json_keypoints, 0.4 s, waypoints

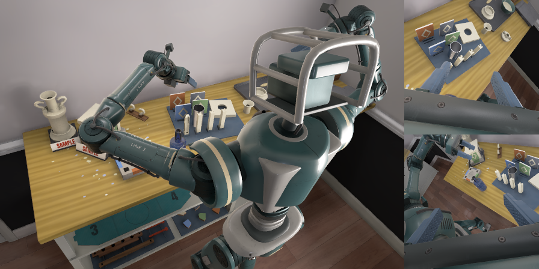R 272 -246 555, 35 71 -61, 70 -63 -33, 110. L 494 61 372, 23 -67 -71, -83 -52 22, 74. Base. Camera -284 485 968, 59 -40 -70, -49 -87 9
{"right": {"points": [230.1, -330.4, 629.1, 226.6, -204.4, 576.9, 317.4, -286.7, 533.7]}, "left": {"points": [466.7, 141.1, 457.2, 455.2, 36.7, 382.5, 532.9, 85.4, 361.7]}, "base": [0.0, 0.0, 0.000]}

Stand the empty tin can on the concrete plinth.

{"right": {"points": [230.5, -330.7, 629.2, 226.8, -204.6, 577.1, 317.8, -286.9, 533.9]}, "left": {"points": [516.5, 45.2, 361.9, 514.8, -51.9, 277.2, 592.7, 0.0, 268.3]}}
